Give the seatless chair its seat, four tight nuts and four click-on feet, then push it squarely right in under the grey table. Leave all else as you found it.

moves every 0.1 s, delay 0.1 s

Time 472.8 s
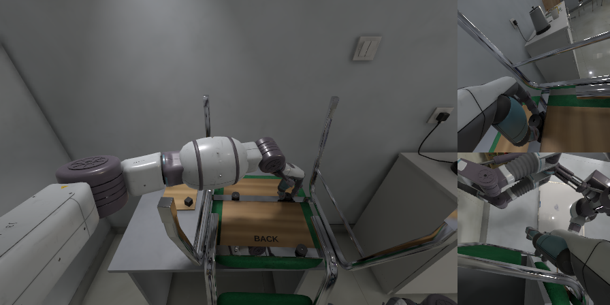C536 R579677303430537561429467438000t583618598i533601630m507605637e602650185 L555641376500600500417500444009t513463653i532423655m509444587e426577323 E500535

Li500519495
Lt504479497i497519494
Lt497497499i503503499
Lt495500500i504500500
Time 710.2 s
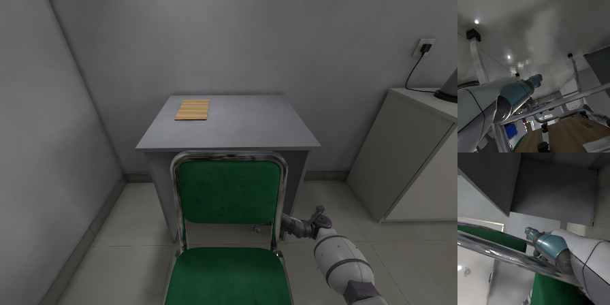C536 R535660348435466432424521562000t583617599i535599630m507605637e587639260 L454715285579443521440421510000t584382598i533399630m507395637e398647190 E500535

R534516531500514497500 L465529490
R539517532500511498500 L463528490
R536515527500506498500 L468523492
R527511519500502499500 L477517494
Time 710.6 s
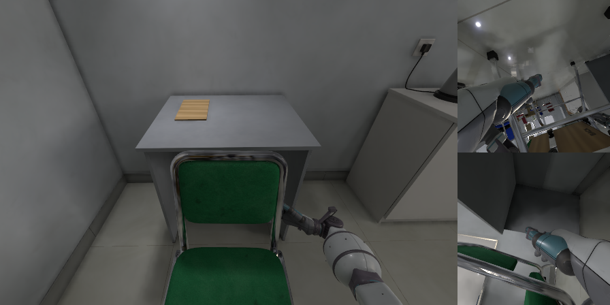C536 R548667361423468444437523574000t583617598i533600629m507605637e589633270 L439727281579443522440421510000t584382598i533399630m507395637e398648199 E500535

R516505510 L488509497
R506501504 L495503499
hold
hold
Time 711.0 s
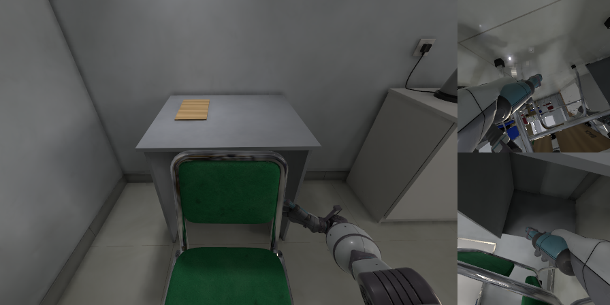C536 R554669365423468445438523575000t583617598i533600629m507605637e587622285 L434731279579443522440421510000t584382598i533399630m507395637e399648205 E500535

R504499500 L490500500
R507500500 L479500500
R509500501 L472500501
R508500500e496476524 L475500500
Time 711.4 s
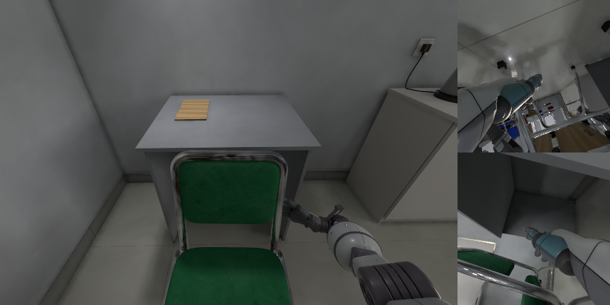C536 R555669365423468445437523574000t583617598i533600629m507605637e587619287 L429731279579443522440420510000t584382598i533399630m507395637e397648208 E500535

Re497483516 L484500500
Re499494506
Re500498501
Re500500499
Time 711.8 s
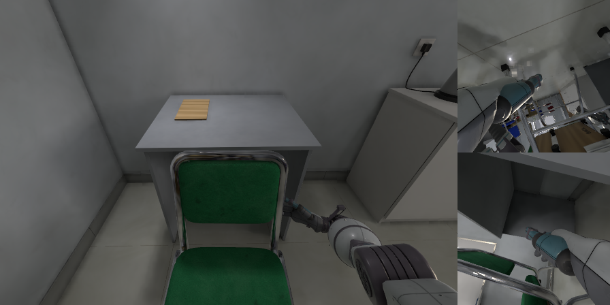C536 R557669365423468445437523574000t583617598i533600629m507605637e586612294 L423731279579443522440420510000t584382598i533399630m507395637e396647212 E500535

Re500500499
Re500500499
Re500499500
Re500499500
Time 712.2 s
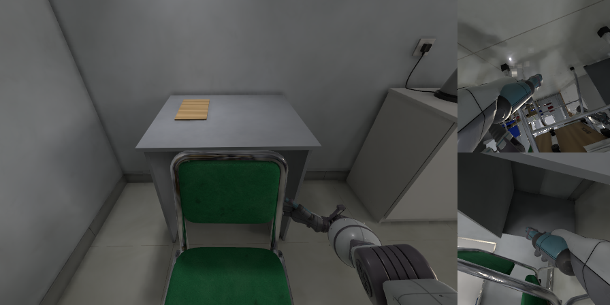C536 R557669365423468445437523574000t583617598i533600629m507605637e586613294 L423731279579443522440420510000t584382598i533399630m507395637e396647212 E500535

hold
Lt508511507i500497508m500499502
Lt514546530i498488520m500496506
Lt493583549i497477522m500485513
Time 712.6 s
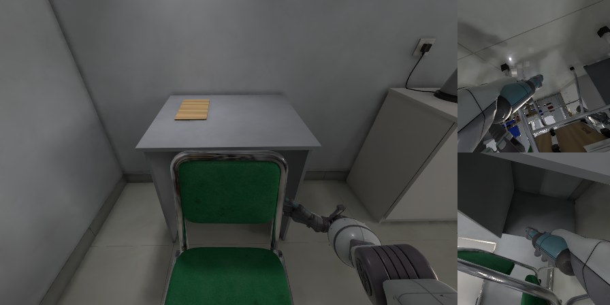C536 R557669365423468445437523574000t583617598i533600629m507605637e586612294 L423731279579443522440420510000t588388603i533397636m507394638e396647212 E500535

Lt447606546i497477513m499483513
Lt434586525m499483509
Lt447545506m499490504
Lt475522496
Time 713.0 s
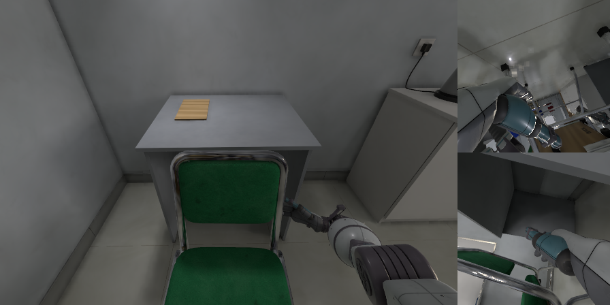C536 R557669365423468445437523574000t583617598i533600629m507605637e586612294 L423731279579443522440420510108t540500655i530370654m506373653e396647211 E500535

Lt488509497
Re500502498 Lt494506498
R501496501e503505491 L500496501e502498500
R501489501501501500500e503495493 L500491501e505493500
